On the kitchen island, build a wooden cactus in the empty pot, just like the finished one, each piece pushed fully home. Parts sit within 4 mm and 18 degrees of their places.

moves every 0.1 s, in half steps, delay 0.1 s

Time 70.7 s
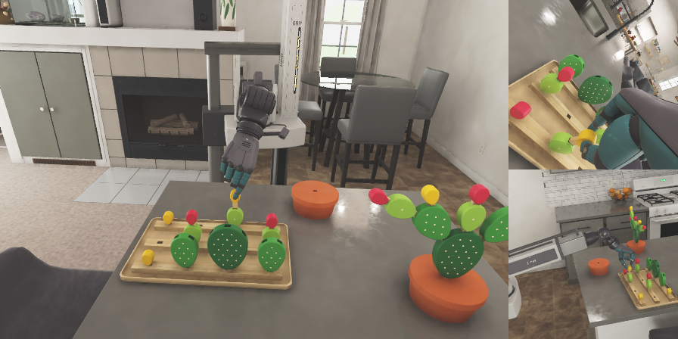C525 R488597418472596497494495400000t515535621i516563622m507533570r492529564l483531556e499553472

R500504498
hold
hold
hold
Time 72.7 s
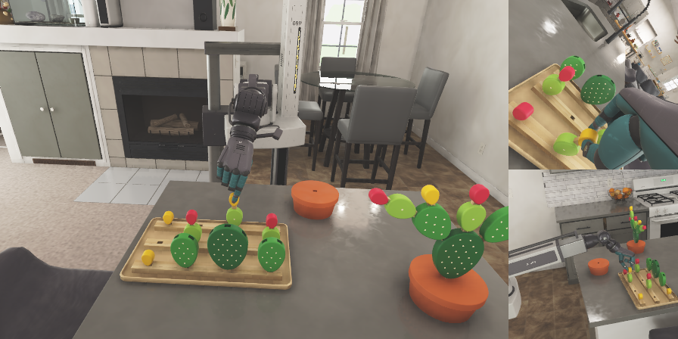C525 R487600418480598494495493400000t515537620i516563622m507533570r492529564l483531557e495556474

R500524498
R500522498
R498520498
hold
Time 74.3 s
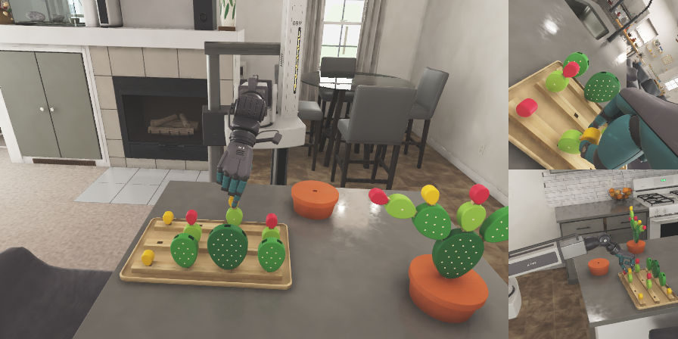C525 R487603418480598494495493400000t517534622i516565623m507533570r491529565l482531557e495558474

R502490498t500498499i500502500r500500499
R504480500t499491499i500507500m500500504r500500503l500500504
R508468501t499490500i500508500m500501505r500501507
R526460500502500500500t499493501m499502511l500501509
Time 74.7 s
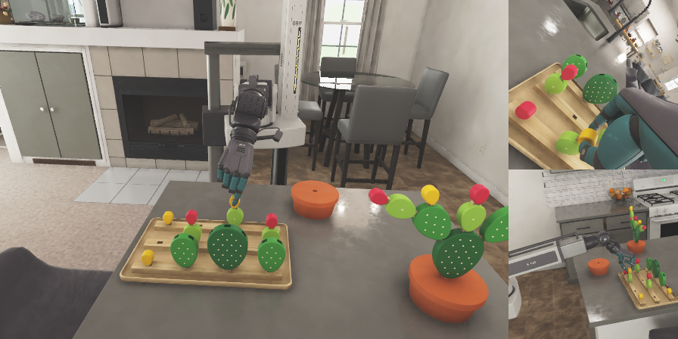C525 R488599418480598494495493400007t516529621i515569623m507533572r492529567l482531559e496554474

R546458498504500502500t499497501i500502500m500501506r500502505l500501505
R571482492506500505500i499499501r500501506l500502505
R587512488508500505500i500498500m500501503l500501502
R590526486507500507500r500500504l500501505
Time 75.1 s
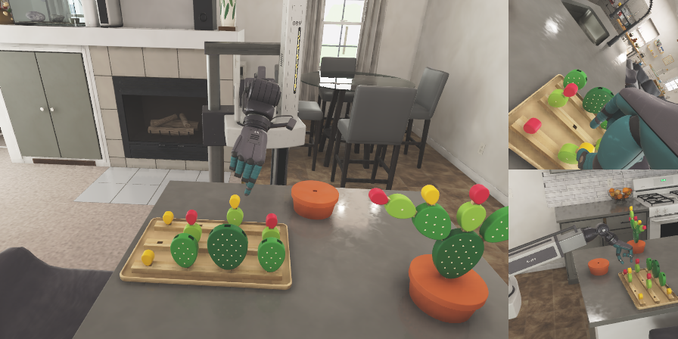C525 R503594417478597498495497400015t515524622i515572623m507534580r492531576l482532566e509550471

R579528489505500507500i500499500m499501503
R547532492m500501503
R514534497502500500500m500501503
R500522498m500501503l500500501
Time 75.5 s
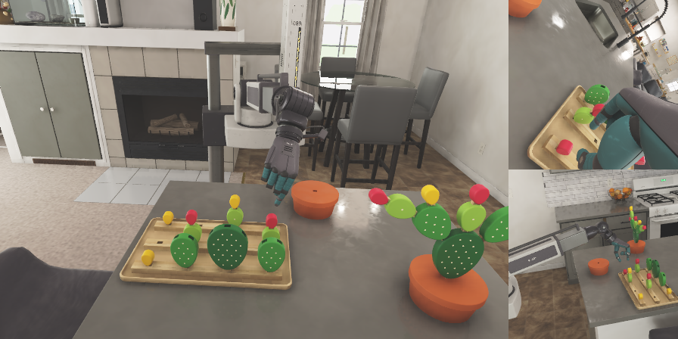C525 R514601416474597501495500400015t515523622i515572623m507535584r492531578l482533570e519555468

Rm500501503
hold
R498500500
R498502500500498500500t500501500i500497500
R494516499t500505500i501494499
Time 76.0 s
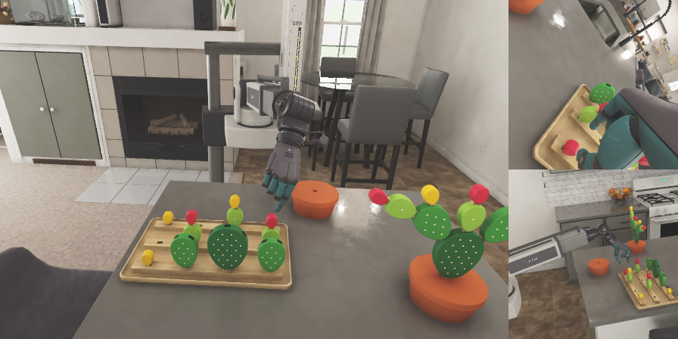C525 R514602416475597501495500400015t515524622i515571623m507536587r492531578l482532570e519556468

R490530501500496502500i501493499
R488542501t500504500i500496500
R486548501t499504500i499500500
R486544499t500504500
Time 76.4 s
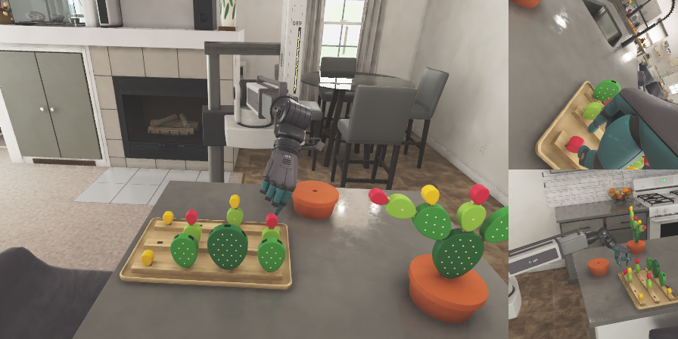C525 R512609416474596500498500400007t515528622i516565623m507536587r492531578l482532570e517563469

R490534499t500504500i501497500
R494518499t500504500i501495499
Rt500504500i501495499
Rt500502499i500498500
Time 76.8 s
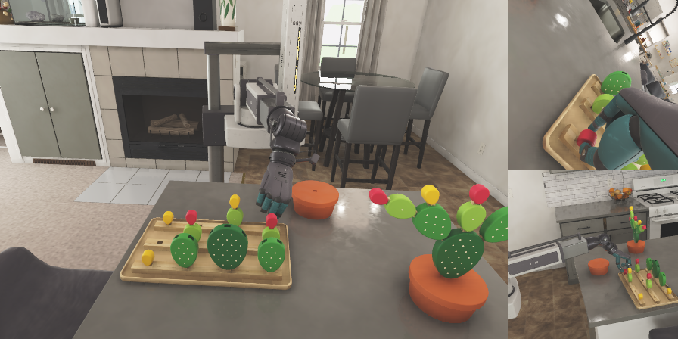C525 R510615416474596500498500400002t515532622i516563622m507536587r492531578l482532570e516567469

Rt501507497i501494499m500499498r500500498l501500499
Rt501512495i501488497m500498496r500499496l501499496
Rt501513496i502487497m500498496r500499496l502499496
Rt501512496i502486497m500498496r500499496l502499496
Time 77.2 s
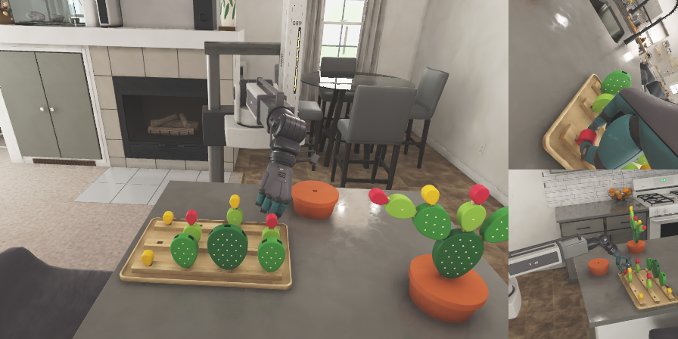C525 R510615416474596500498500400000t515534621i516562622m507535584r492530576l482532568e516567469

Rm500498496r500499496l502500496
Ri502488497m500498496r500499496l501499496
Rt502513495m500499496r500499496l501499496
Rm500499496r500499496l500499496
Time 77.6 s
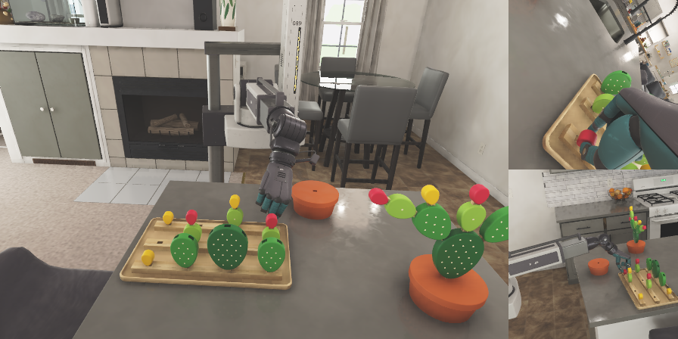C525 R510615416474596500498500400000t515533622i516561622m507533579r492529572l484531562e516567469

Rm500499496r500499496
Rm500499496r500499496l500500498
hold
R498498500m500500497r500500497l500501499
R498482500
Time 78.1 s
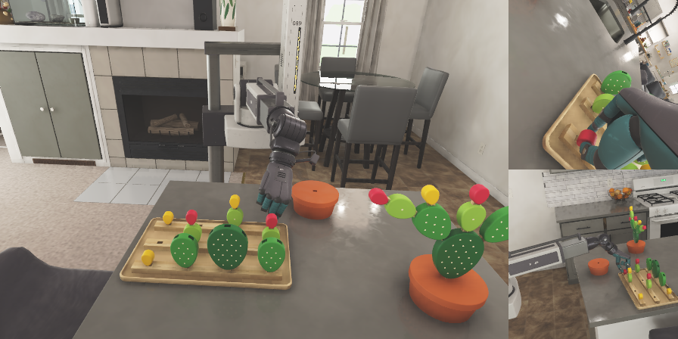C525 R510615416474596500498500400000t516533622i516561622m507531573r492528566l483530558e516567469

R498462498
R491446489500498502500m500501498r500501498
R478438480499500506500
R459442462501500510500
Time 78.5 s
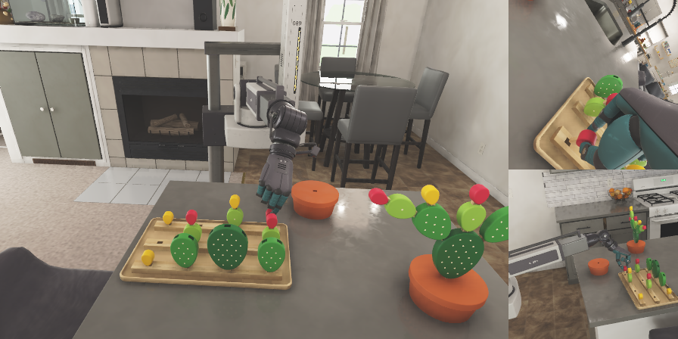C525 R509606415472596500498499400000t516533622i517561622m507532571r492528565l483531557e515558467

R444448449501500512500
R437456440501500514500
R435462438501502516500
R434468436500502518500
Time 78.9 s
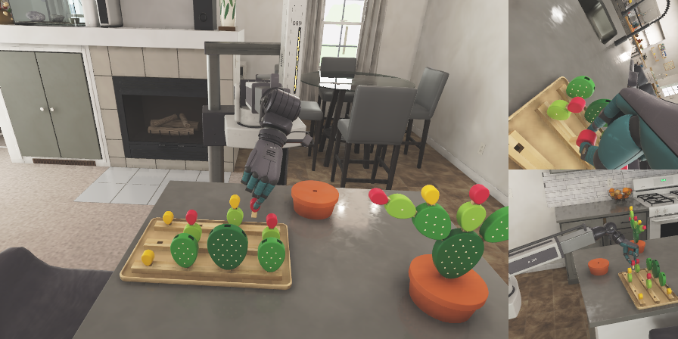C525 R497595404464593501498500400000t516533622i517561622m507533570r492529565l483531557e509550454

R432474435500500518500
R432476435501500516500
R432476435501500516500
R437480440499500516500
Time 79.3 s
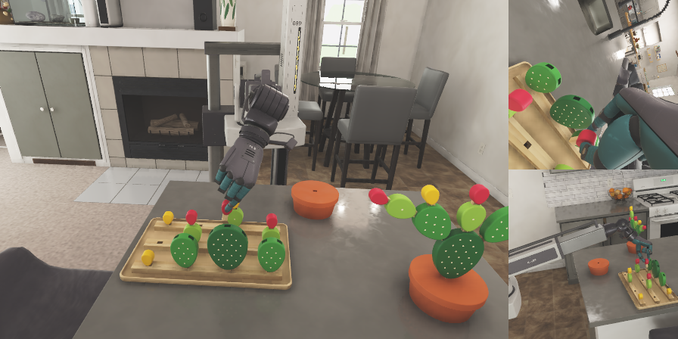C525 R480588388451587502497501400000t516533622i517561622m507533570r492529565l483531557e501546440

R442486449499500516500
R459506466499500510500
R475522484
R488518497
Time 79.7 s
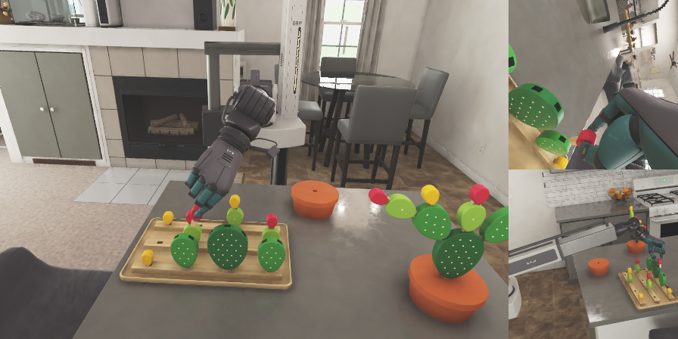C525 R470589380445583502497500400000t516533622i517561622m507533570r492529565l483531557e495548432

R496506500
hold
hold
hold
R504504500500502504500
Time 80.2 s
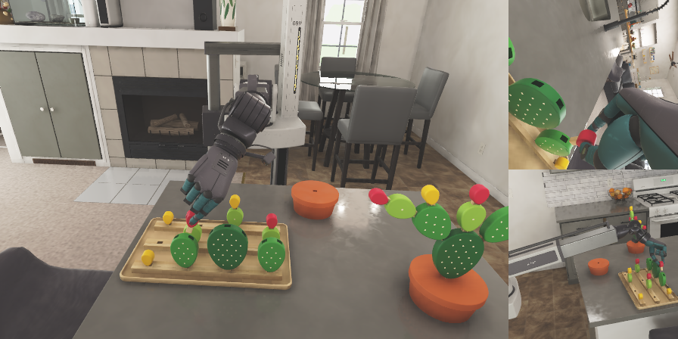C525 R470589380444583502497500400000t516533622i517561622m507533570r492529565l483531557e495549432

R506506499499502508500
R508508499499502510500
R510508499499502510500
R510506499499502510500
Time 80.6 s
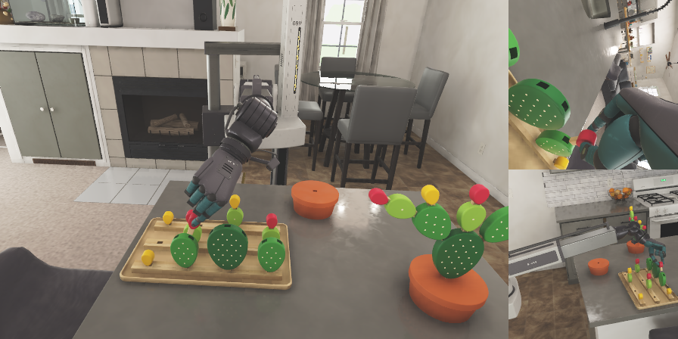C525 R472591380439579502495499400000t516533622i517561622m507533570r492529565l483531557e499552432

R508506499499500510500
R502508500
R498508500
R496508500
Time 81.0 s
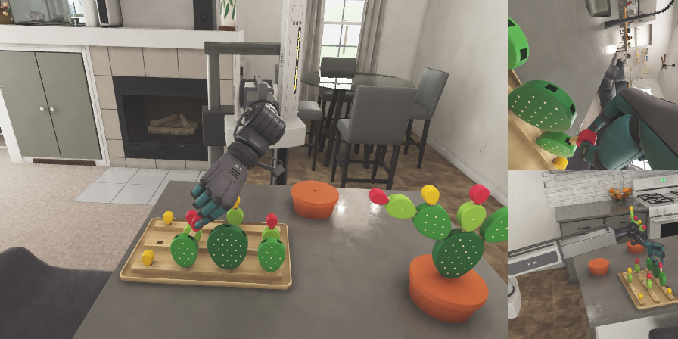C525 R472592380436577502496498400000t516533622i517561622m507533570r492529565l483531557e501554432

R496508500
R496506500
R496504500
R492502499500502496500
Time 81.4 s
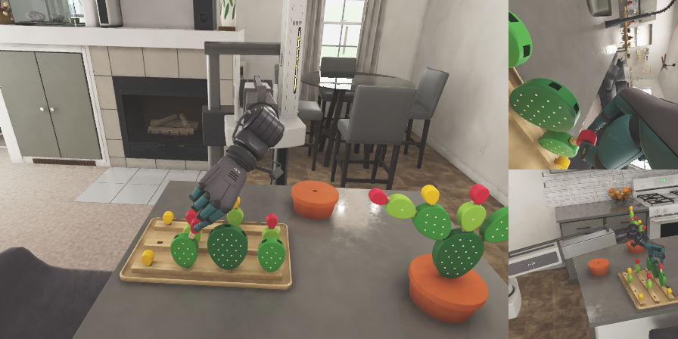C525 R472594380436577502495498400000t515533622i517561622m507533570r492529565l483531557e501555432

R490500499501502492500
R488500499501500492500
R488500499501500492500
hold
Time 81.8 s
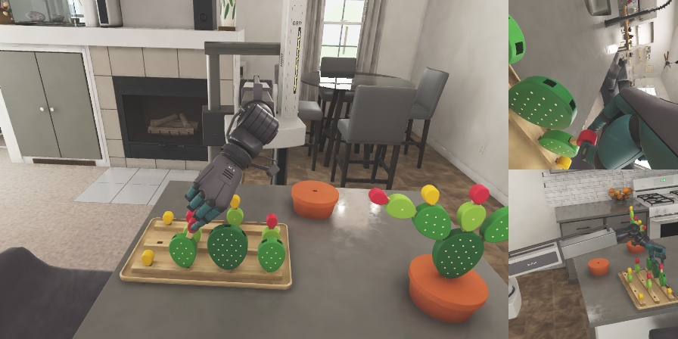C525 R470593380440580502495499400000t515533622i517561622m507533570r492529565l483531557e498554432

hold
hold
R498504500498500502500t503521491i502482494r499500498
Rt505527488i504475491
R496506500t505527487i505474490
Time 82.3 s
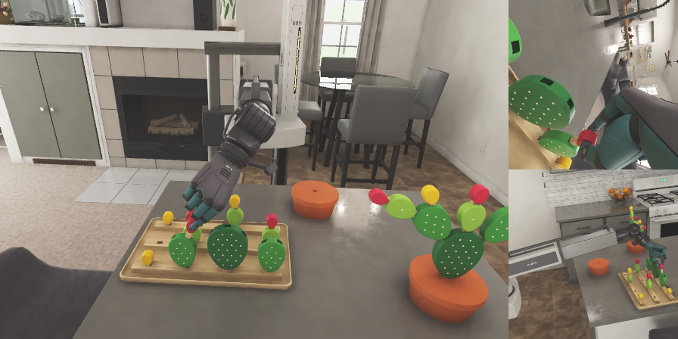C525 R470593380440580502495498400000t515534621i516561622m507533570r492529565l483531557e497554432

R494508499t505528487i505473489
R492512499500500498500i505472489
R492514499
hold
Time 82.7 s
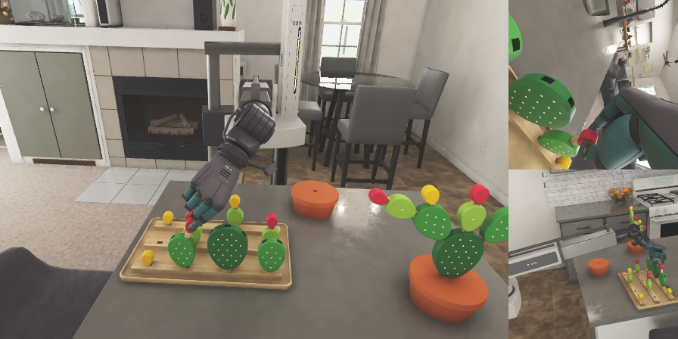C525 R469594380441580501495498400000t515535621i516561622m507533571r492529564l483531557e497555433

hold
hold
R488506501499500488500t505530485i505469487m500500499l501500500
R484504501496498478500t506531484i506467486
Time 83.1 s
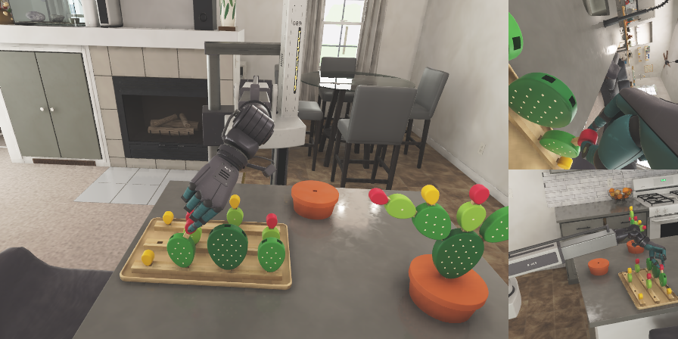C525 R469594380443582501495497400000t515535621i516561622m507533570r492529564l483531557e495554433

R486508501497500484500t506532484i506467485
R492514499
R492516497
R492516499
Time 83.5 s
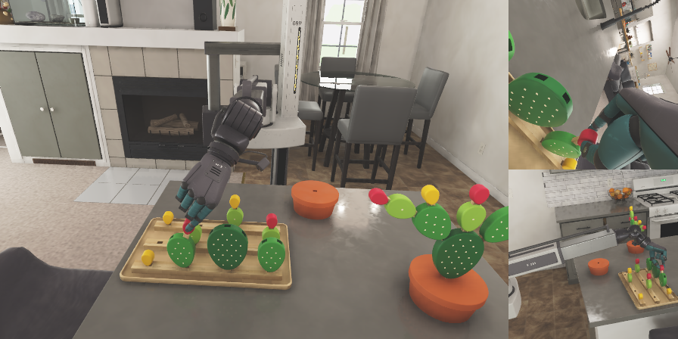C525 R467595380449586500495496400000t515535621i516561622m507533570r492529564l483531556e491553434

R492516499500500498500
R492518499500500496500
R492520497
R492520497500500498500
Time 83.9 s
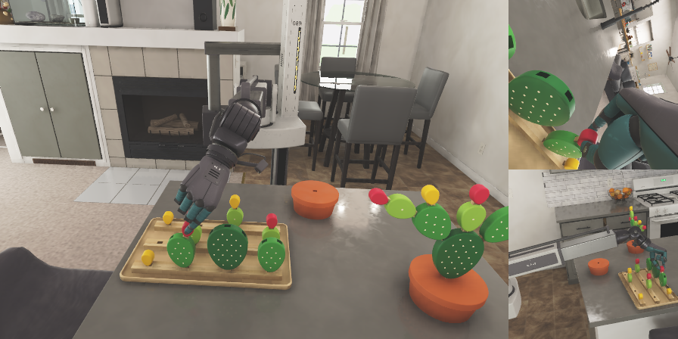C525 R467596381450587499495496400000t515535621i516561622m507533570r492529564l483531556e490555434

hold
R490516499502500498500
R492512499502500500500
R492510499
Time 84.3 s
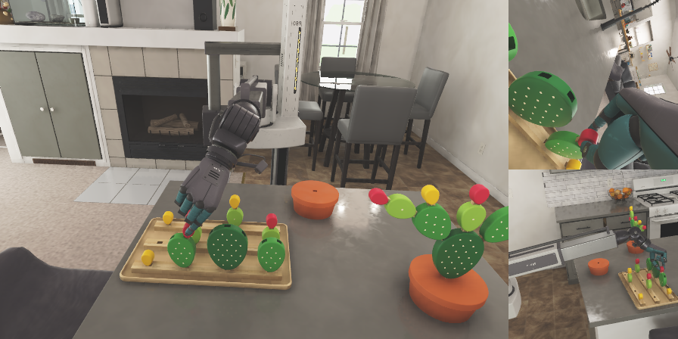C525 R467596381451587499495496400000t515535621i516561622m507533570r492529564l483531556e490555434

hold
R492510499
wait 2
Rt503517494i503482495r500500499
Rt499500500i500501500r500500499l500500499
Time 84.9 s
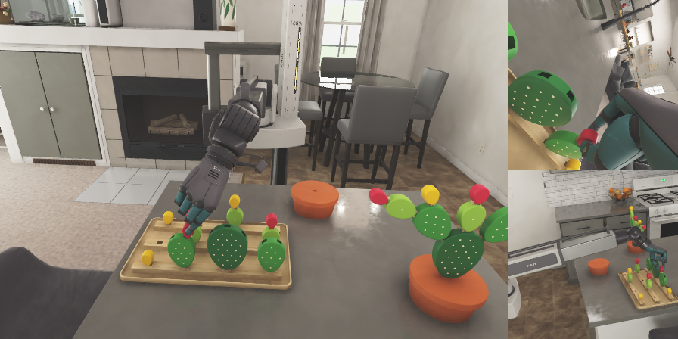C525 R467596381451587499495496400000t516535621i516562622m507533570r492529564l483531556e490555434

Rt500499500r499500500l499500500
R496504498r499500500l500500501
R502494498t501500499i500501500r500500501l501500501
R508486499t500500499r501500500l501500500
